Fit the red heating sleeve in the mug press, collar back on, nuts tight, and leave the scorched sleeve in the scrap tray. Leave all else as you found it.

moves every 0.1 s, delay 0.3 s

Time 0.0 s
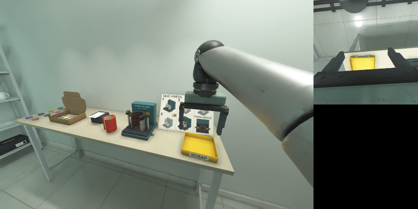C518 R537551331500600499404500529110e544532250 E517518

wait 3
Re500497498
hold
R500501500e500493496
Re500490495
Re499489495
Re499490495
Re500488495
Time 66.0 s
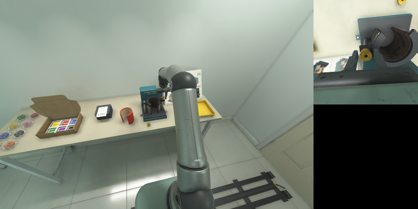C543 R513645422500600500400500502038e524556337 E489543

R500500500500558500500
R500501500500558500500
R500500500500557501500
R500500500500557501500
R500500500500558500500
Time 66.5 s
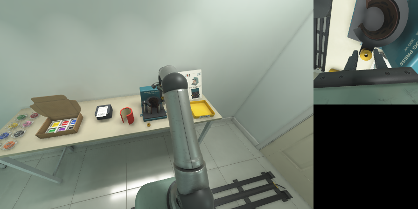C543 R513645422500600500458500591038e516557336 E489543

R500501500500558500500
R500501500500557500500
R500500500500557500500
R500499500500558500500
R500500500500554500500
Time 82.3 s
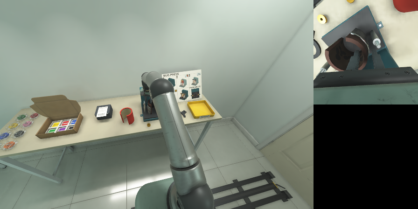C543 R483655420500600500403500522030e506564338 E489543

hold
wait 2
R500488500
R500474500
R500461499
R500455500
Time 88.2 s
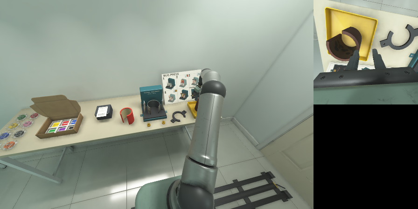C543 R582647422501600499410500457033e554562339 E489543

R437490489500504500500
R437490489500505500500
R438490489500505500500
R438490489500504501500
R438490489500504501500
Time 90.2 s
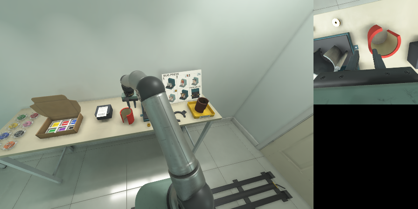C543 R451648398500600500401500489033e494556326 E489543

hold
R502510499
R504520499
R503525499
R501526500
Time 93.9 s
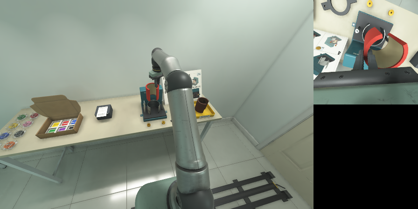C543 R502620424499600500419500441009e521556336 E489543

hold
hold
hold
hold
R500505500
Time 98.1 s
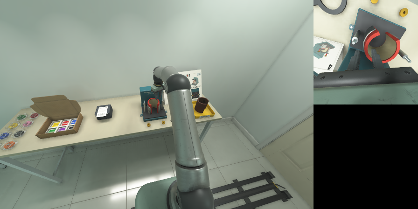C543 R505640424499600500420500440028e522558338 E489543

R545517486500497500500
R543532487
R539542487499498499500
R537546488499498499500
R537546488500498500500
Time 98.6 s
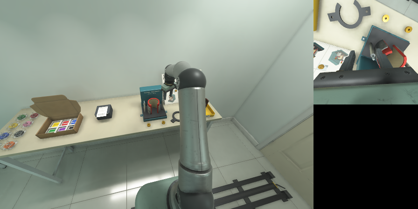C543 R528643417499600501423500437053e533551332 E489543

R536542489500498500500
R531537490500498500500
R522527493
R513516496
R505506498
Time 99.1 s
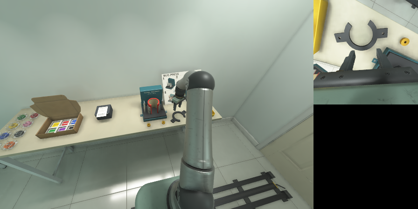C543 R547667410499600500425499434053e543556336 E489543

R502502499500499499500
hold
R500500500500500500500
R500501500
R500511500
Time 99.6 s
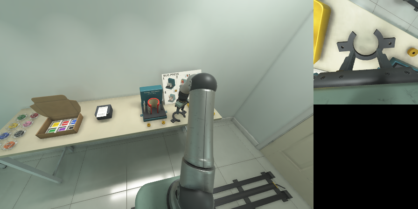C543 R551672409500600500426500433053e544558337 E489543

R499523500
R499529501
R500527500
R500520500
R500512500
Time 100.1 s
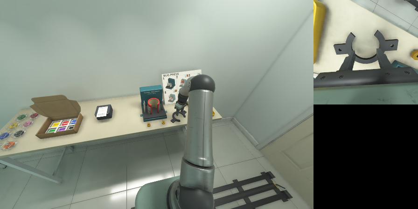C543 R551680409500600500426500433053e545562341 E489543

R500505500
R500502500500501500509
hold
hold
hold
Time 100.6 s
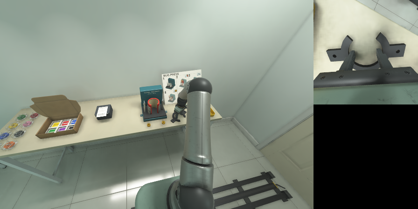C543 R551686409500600500425500433063e545566343 E489543

R500500500500500500505
hold
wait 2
R500487500
R500472500
R498462500
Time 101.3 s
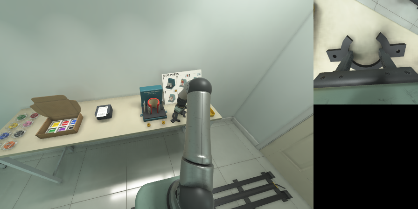C543 R551686409500600500425500434064e545566343 E489543

R495457501500501500500
R489451502500503500500
R482446502500505500500
R474443504500507500500
R468443505500508500500
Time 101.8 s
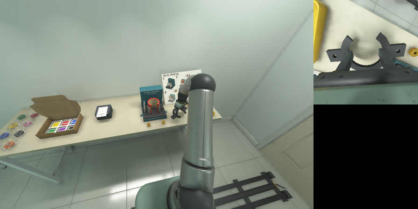C543 R549668409500600500424500435064e542555335 E489543

R460449506500510500500
R452459508500513500500
R442479510499515500500
R437497510499517501500
R437508510500517501500
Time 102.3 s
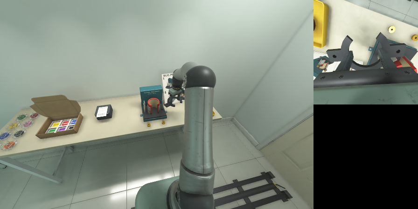C543 R531638412500600501415501448064e531546327 E489543

R443511509501515500500
R458509507500511500500
R475505504500507500500
R489502502
hold
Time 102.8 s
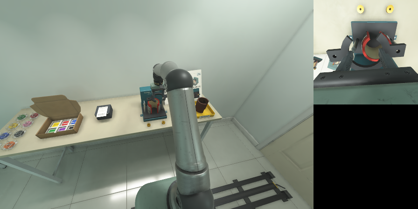C543 R499638417500600500403501476064e516554333 E489543

hold
hold
hold
R500504500
R500508500
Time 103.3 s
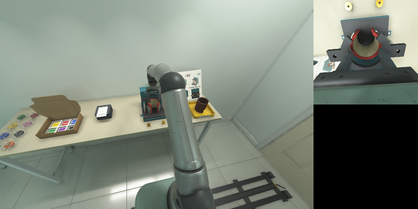C543 R494639418501600500402501480064e514555334 E489543

R500508500
R500506500
R500505500
R500505500
R500504500
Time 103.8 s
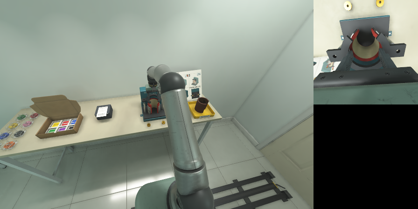C543 R494642418500600500402500480064e514556334 E489543

R500504500
hold
hold
hold
R500504500
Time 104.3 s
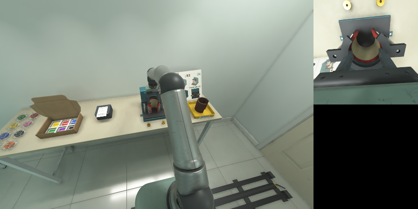C543 R494645418500600500402501480064e514556335 E489543

R500508500
R500509500
R500508500
R500505500
hold
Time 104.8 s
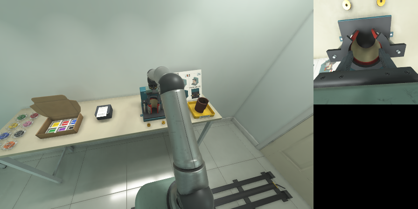C543 R494648418500600500402501480064e514557335 E489543

R500500500500500500497
hold
hold
hold
R500501500500500500494
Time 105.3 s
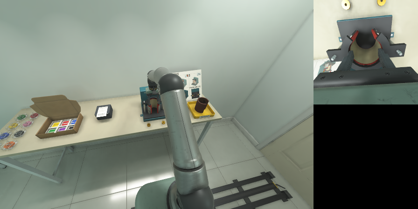C543 R494649418500600500402500480061e514558336 E489543

hold
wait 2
R500487500
R501476499
R505473492500498500500
R512479484500496500491
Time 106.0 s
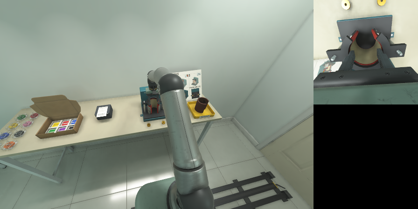C543 R494649418500600500402500480055e514557335 E489543

R522490471500492500500
R530503461500489500500
R529520461500489500500
R524536468499491500500
R517550477499493500500
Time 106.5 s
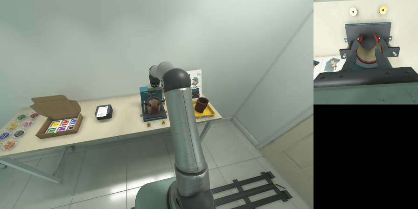C543 R501639408500600501404500471046e520544324 E489543

R513556483500495500500
R511556485500496500500
R510550487500496500500
R507536491500497500500
R504522495
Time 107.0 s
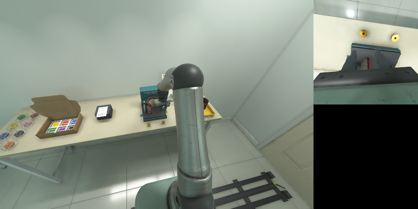C543 R512663394500600500410500457046e524546327 E489543

R502510497
hold
hold
hold
hold
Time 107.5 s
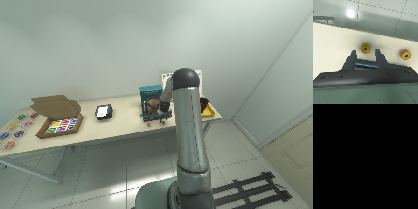C543 R515677390500600500411500454046e525550331 E489543

hold
R499500501
hold
hold
hold
R501511500
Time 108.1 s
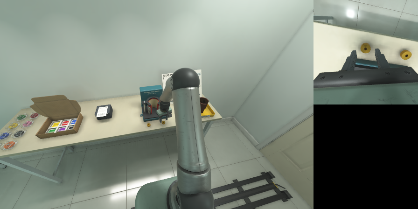C543 R515677390500600500411500454046e525550331 E489543

R501522500500499500500
R500521500
R500514500
R500508499
R500503500
hold
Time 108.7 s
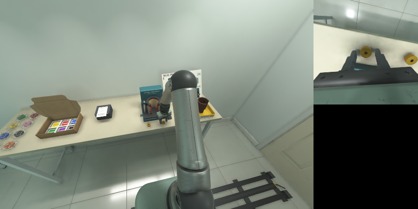C543 R515685390500600500412500453046e524555335 E489543

R500500500500500500460
R500500500500500500460
R500500500500500500466
hold
hold
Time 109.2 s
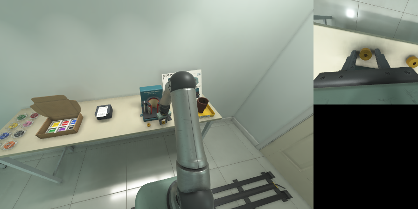C543 R515686390500600500412500453028e524555336 E489543

hold
R500489500500499500500
R501477499500495500500
R502468497500483500500
R502464496500470500500
R503458495500458499500
R504454495500450499500
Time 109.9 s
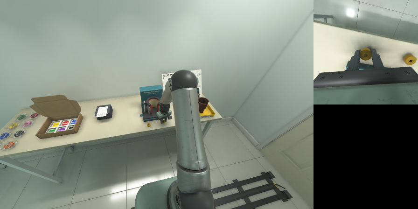C543 R515679390500600500415500447028e526550331 E489543

R503456501499447500500
R502461509499446500500e515492488
R499468520500446499500
R496474528500446500500
R497479534500446500500
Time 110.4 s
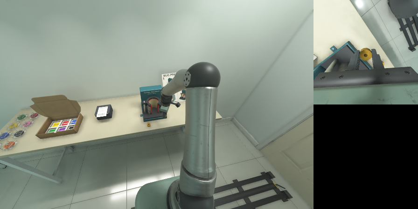C543 R517656389500600500488500401028e537541320 E489543

R497480535500446500500
R495479535501447500500
R495479535501447500500
R496481533500450500500
R497484529500456500500
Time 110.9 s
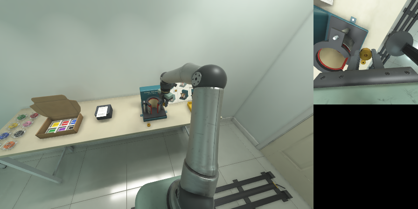C543 R515642406500600500580500440028e544548329 E489543

R497488521501468500500
R498492513501480500500
R499496506500491500500
R500499502500498500500
hold
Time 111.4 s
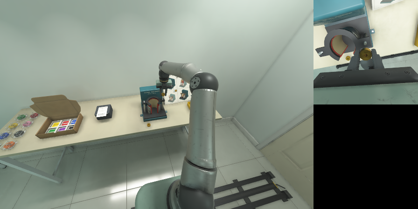C543 R513633421500600500599500514028e545558338 E489543

R500500499
hold
hold
R500509500
R499519500
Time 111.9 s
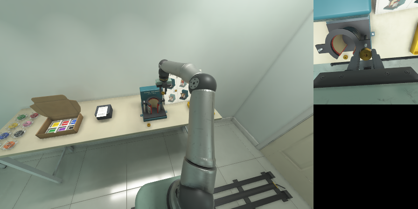C543 R513632422500600500598500519028e545559338 E489543

R500521500
R500517500
R500512500
R500508500
R500506500
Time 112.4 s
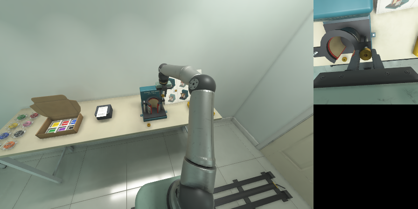C543 R513641422500600500598500519028e545561340 E489543

R500506500
R500506500
R500505500
hold
hold
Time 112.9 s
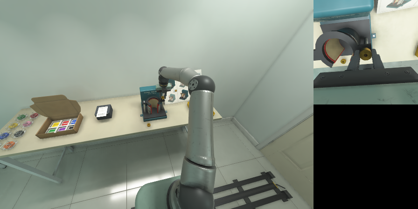C543 R513645422500600500598500519028e546562340 E489543

R499501500500524500500
R499501500500549500500
R500501500500557500500
R500501500500558500500
R500501500500558500500
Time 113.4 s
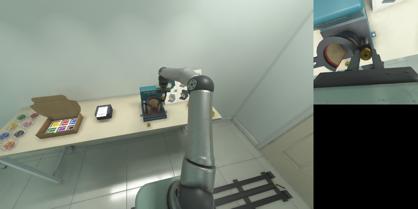C543 R513645422500600500598500482028e543561340 E489543

R500501500500558500500
R500501500500558500500
R500501500500558501500
R501501500500558501500
R501501500500557500500
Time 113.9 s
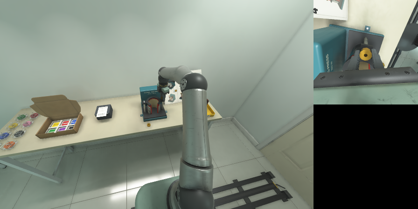C543 R513645422500600500526500404028e535558339 E489543

R501501499500558500500
R501501499500558500500
R501501499500558500500
R500501499500558500500
R500501499500558500500
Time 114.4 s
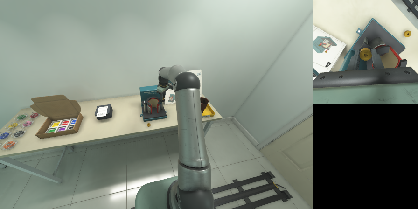C543 R513645422500600500425500434028e527557337 E489543

R500501499500558501500
R500501499500558501500
R500501499500558501500
R500501499500558501500
R499501499500558501500
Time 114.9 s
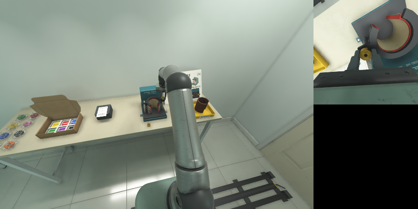C543 R513645422500600500408500539028e519557336 E489543

R499501499500557501500
R499502499500557501500
R499502499500558501500
R499502499500558501500
R499502500500558501500
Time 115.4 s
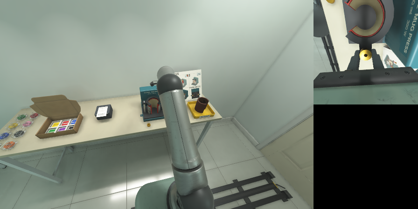C543 R513645422500600500495500600028e511558336 E489543

R499502500500558500500
R500502500500558500500
R500502500500554500500
R500501500500537500500
R500501500500519500500
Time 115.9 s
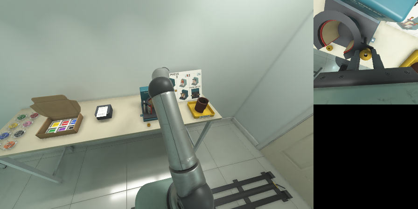C543 R513645422500600500588500548028e504561335 E489543

R500501500500507500500
hold
hold
R500502500500500500510
hold
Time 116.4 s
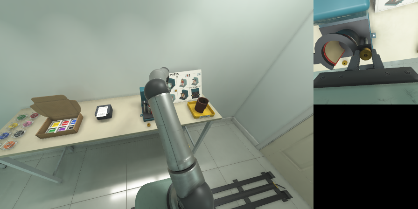C543 R513645422500600500599500513028e501562335 E489543

hold
hold
R500499500500487500500
R500499501500463500500
R500499501500447500500
R500500500500443500500
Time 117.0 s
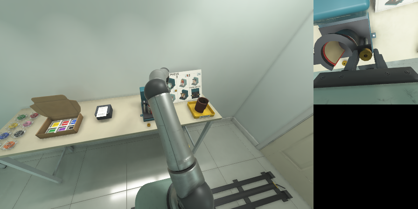C543 R513646422500600500599500515038e502562335 E489543

R500500499500443500500
R501500500500442500500
R500500500500442500500
R500500500500442500500
R500499500500443500500
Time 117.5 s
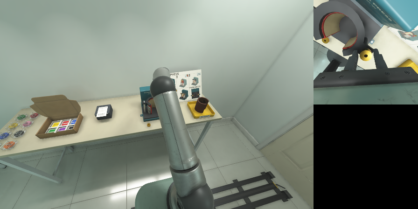C543 R513645422500600500539500592038e509559336 E489543

R500500500500443500500
R500500500500442499500
R500500500500442499500
R500500500500443500500
R500500500500443500500
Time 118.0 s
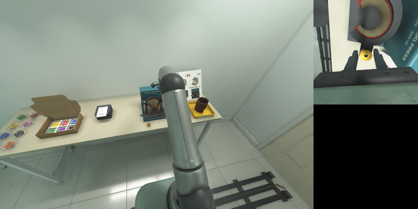C543 R513645422500600500434500575038e517557336 E489543

R500500500500442500500
R500500500500442500500
R500500500500443499500
R499500500500443499500
R499500500500443500500
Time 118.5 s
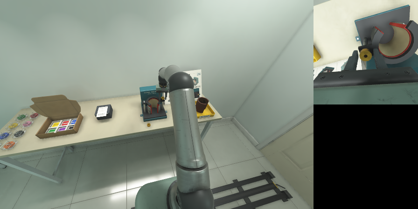C543 R513645422500600500404500474038e525556337 E489543

R501500500500442500500
R501500500500442499500
R500500500500443499500
R500500500500443500500
R500500500500442500500
